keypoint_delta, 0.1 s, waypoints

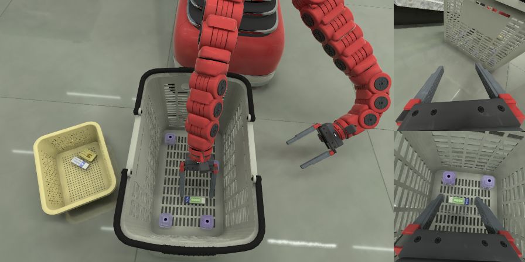R 45 767 207, -2 82 -57, -100 0 2, 80. L 376 724 332, -84 37 -39, -52 -37 77, 80. Camera 844, 5 87 49, 100 -6 0

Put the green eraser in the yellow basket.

R498539498500500500500500500 L498499501501503497503501498
